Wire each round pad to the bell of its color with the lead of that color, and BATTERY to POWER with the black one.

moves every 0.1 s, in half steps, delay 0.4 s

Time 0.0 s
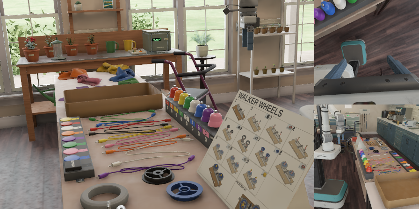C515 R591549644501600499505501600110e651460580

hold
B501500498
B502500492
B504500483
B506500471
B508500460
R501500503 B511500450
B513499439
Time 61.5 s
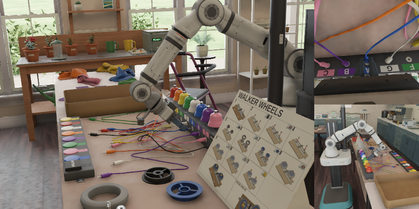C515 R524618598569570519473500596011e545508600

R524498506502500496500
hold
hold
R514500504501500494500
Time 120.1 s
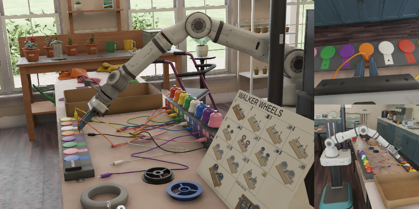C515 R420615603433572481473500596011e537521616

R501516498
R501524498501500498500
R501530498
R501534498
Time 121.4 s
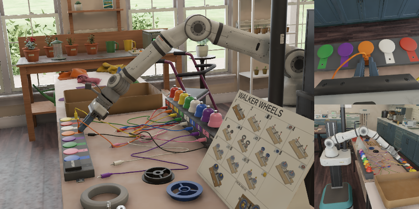C515 R420618603433572482473500596011e536523616

R503512499
R501504498499500497500
R501500498
R501498498
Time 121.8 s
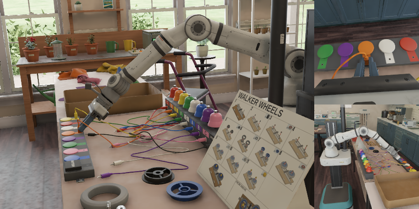C515 R420618603433572482474500596011e536523616

R501498498500500500500
hold
hold
hold
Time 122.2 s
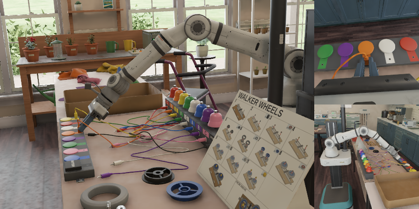C515 R420618603433572482474500596011e536522616

R501498498500498500510
hold
hold
hold
R501500503
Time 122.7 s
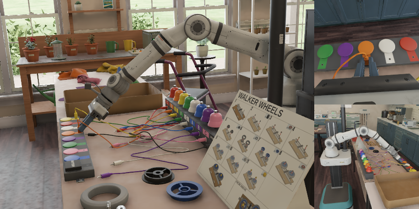C515 R420618603433572482474500596011e536522615

hold
hold
hold
R506492501
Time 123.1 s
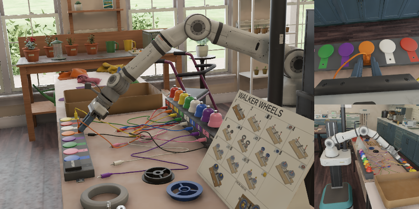C515 R420618603433572481473500596021e536522616

R516480503498502499500
R532462507490510498500
R546448509481518494513
R556446503464532488500
R557454495449544482500
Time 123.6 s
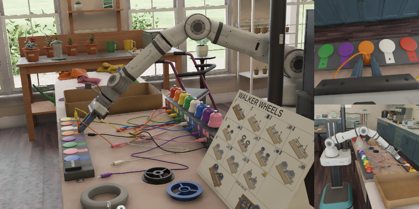C515 R421617603433572481473500596021e537519616

R551472483440554478500
R545486476435558473500
R539496471434560471500
R537498471435560469500
